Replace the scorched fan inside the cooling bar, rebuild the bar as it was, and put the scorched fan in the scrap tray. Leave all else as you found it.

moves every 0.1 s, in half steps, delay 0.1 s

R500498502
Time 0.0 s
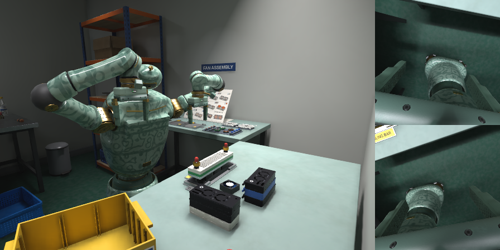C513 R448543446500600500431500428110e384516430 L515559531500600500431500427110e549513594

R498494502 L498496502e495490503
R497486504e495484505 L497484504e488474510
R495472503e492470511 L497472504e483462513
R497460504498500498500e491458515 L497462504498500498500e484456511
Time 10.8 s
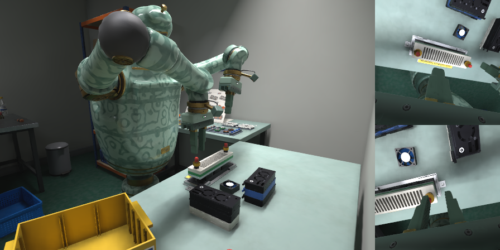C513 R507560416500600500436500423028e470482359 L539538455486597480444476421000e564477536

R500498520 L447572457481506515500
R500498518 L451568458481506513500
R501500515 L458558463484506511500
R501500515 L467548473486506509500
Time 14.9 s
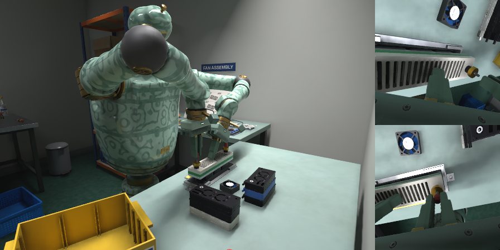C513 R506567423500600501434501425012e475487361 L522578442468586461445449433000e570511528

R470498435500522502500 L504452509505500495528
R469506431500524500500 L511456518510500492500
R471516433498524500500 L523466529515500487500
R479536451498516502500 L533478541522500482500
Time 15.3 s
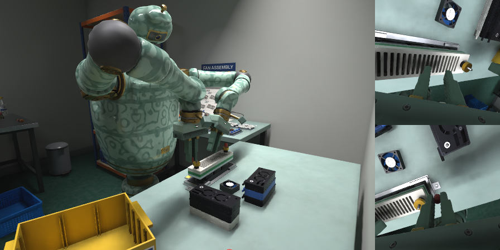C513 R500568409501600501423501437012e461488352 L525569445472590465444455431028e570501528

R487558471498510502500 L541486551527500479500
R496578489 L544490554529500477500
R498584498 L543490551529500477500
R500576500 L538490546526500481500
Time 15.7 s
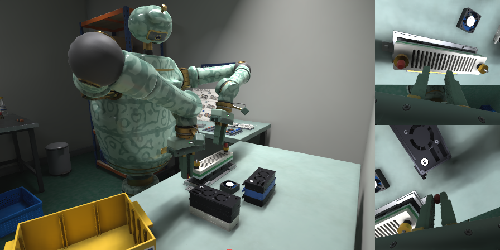C513 R497579404500600500418500442012e460494351 L532566454485597480439475425028e569493529

R500564500 L533492541522500482500
R500546502 L526494534517500485500
R500532502 L521494527515500489500
R500516500 L511496515509500494500
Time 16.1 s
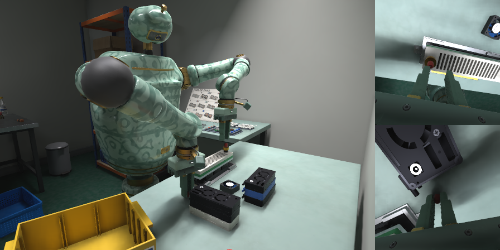C513 R497594404500600500419500442012e463504352 L540564463498600497437497423028e567484528

L503498505
hold
L500500500
R498504500500500500516
hold
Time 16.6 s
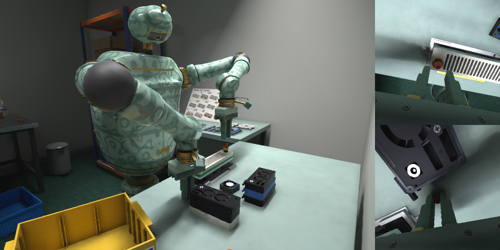C513 R497594404500600500419500442012e463504352 L541564465500600500437500423028e567484528

hold
hold
R500496500
R500478500
R500456500
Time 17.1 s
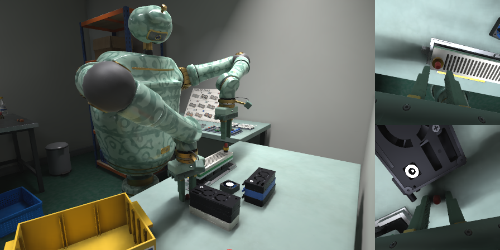C513 R497594404500600500419500442028e463503352 L541564465500600500437500423028e567484528

R500434502
R500418502
R500412502502500500500
R503412507502498498472
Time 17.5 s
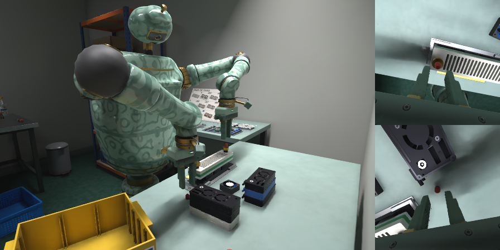C513 R498579404500600500419500442028e459493351 L541564465500600500437500423028e567484528

R512428521505496495500
R525452540508494489500
R538478563513490484500
R549496579516486479500
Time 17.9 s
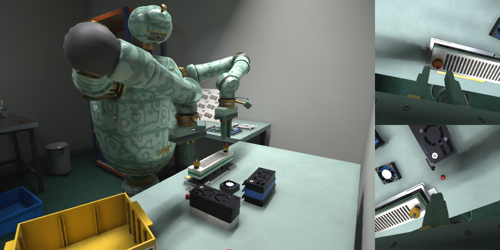C513 R502566410506600505421508439000e460489352 L541564465500600500437500423028e567484528

R557504593521484476500
R562504600524484474500
R563504602526484475500 L500508500
R562504600526484475500 L500516500
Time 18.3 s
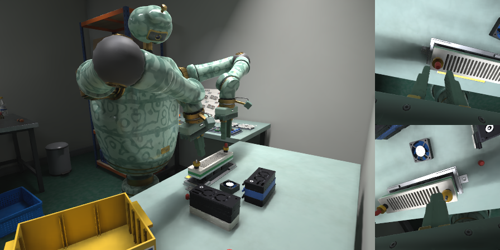C513 R514567429521595521432530434000e472497357 L541564465500600500437500423028e567484527

R554504588525486478500 L500522500
R544506574520488482500 L500522498
R526524544513492488500 L498520498
R509542516 L498518500
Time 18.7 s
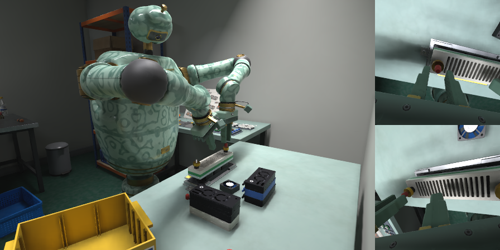C513 R525568446531587537444549433000e479506362 L541569464500600500437500423028e568487526

R500548502 L500516500
R500544500 L500512500
R500530500 L498506502
R498518500 L498502502500500500472
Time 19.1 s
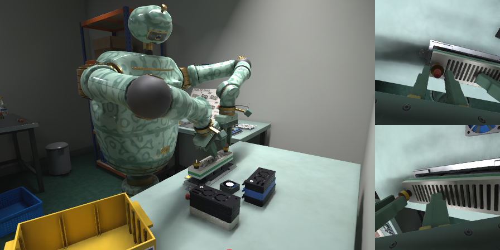C513 R525577447532587539444550434000e479511363 L541572464500600500437500423028e568489526

R498516500
R498522500
hold
L502498498
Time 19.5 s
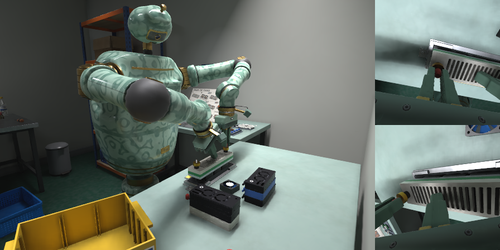C513 R525578447533586539445551434000e479512362 L541572464500600500437500422011e568489526

L502494498
L502488498
L502482498
L502476498
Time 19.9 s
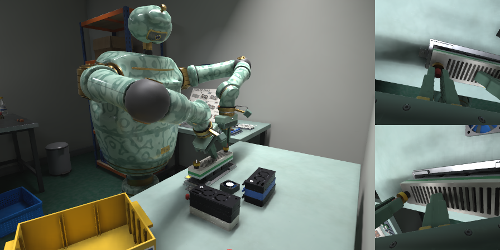C513 R525578447533586540445552434000e479512362 L541572464500600500437500423011e568488526

L500482500
L500488502
L502492500
hold
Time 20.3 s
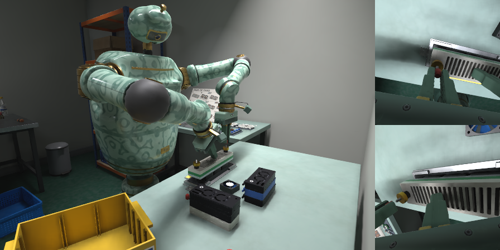C513 R525578447533586539445552434000e479512362 L540568464500600500437500423011e568486527

hold
hold
R498510500 L505496503500516500500
R498496500 L513492509500534500500
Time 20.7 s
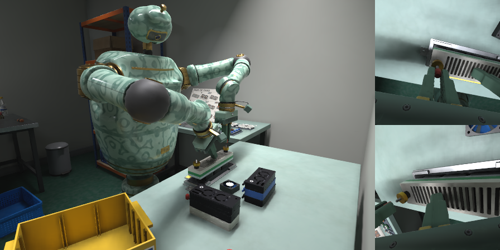C513 R525578447533586539445551434000e479512362 L541567465500600500433500425011e568486527

R493480495495504505500 L516494511498550500500
R488464487493508507500 L520496514498564500500
R480460478485516513500 L523498517500578498500
R474464466480522518537 L529500520500588498500
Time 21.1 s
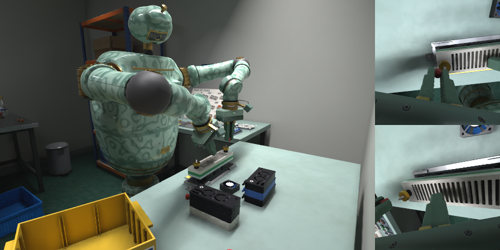C513 R523572444530590532438544435000e480506363 L546566468500600500407500463011e568490534

R466468456476528526500e508434510 L531500520500594498500
R459474451476532530500 L531500520500596498500
R457478451475536532500 L531500520498596498500
R458480453479538533500 L531500520498596498500
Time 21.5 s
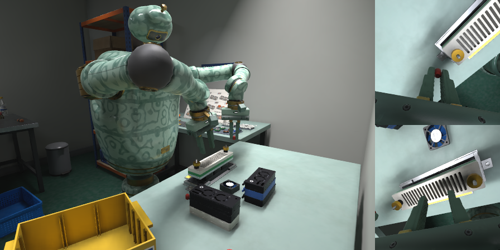C513 R515566434516598511418519446037e481493364 L552566472500600500405500532011e568495542

R467484463484540529500 L529500520500590498500
R473488472489544522500 L527502518500584498500
R483494484495548513500 L522508513500570498500
R491498492499552506500 L516518511500554498500
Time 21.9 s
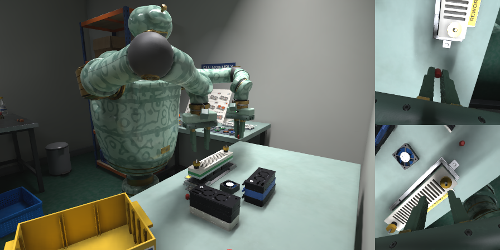C513 R510563428502600501405502470037e481490365 L558567476500600500437500577011e567499546

R496500497500554502500 L511536506500536498500
R498502498500554500500 L505554503498520500500
R498502500500554500500 L502572502498508500500
R496502499500556500500 L500580500500504500500
